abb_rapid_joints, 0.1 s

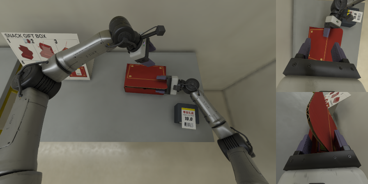R joints 20 32 -33 90 -66 54 -125, 504 -116 137, 16 97 -18, 74 0 68, 67. L joints 73 20 -70 93 -94 67 -31, 548 -54 327, 6 -62 -78, -99 8 -14, 62. Torso joints 429. Head 0 69. Camera 216 0 752, 36 0 -93, 0 -100 0
T_ROB_R: MoveAbsJ [20.2,32.0,-33.4,89.6,-65.9,53.6,-125.1], vmax, fine, tool0;
T_ROB_R: g_MoveTo 66.9;
T_ROB_L: MoveAbsJ [73.0,20.1,-70.0,92.6,-94.5,67.3,-30.5], vmax, fine, tool0;
T_ROB_L: g_MoveTo 62.3;
Set_torso [428.8];
Set_head [0.1,68.8];

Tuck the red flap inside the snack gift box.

T_ROB_R: MoveAbsJ [20.5,32.0,-33.3,89.6,-65.9,53.5,-124.7], vmax, fine, tool0;
T_ROB_R: g_MoveTo 66.6;
T_ROB_L: MoveAbsJ [72.9,20.2,-70.1,92.7,-94.7,67.2,-30.3], vmax, fine, tool0;
Set_head [0.0,68.8];
